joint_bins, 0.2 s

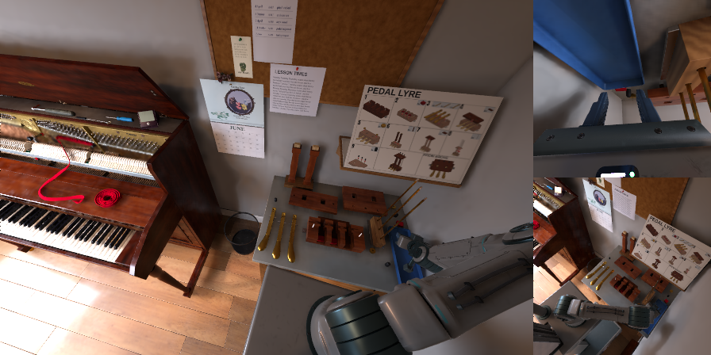R joints 57 69 12 107 -36 -35 -11, 524 -340 71, 71 -12 -69, 14 99 -2, 43. Torso joints 592. Base. Camera -2 172 920, 62 18 -76, 28 -96 0

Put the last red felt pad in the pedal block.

128 130 129 126 126 128 128 101 128 128 128 128
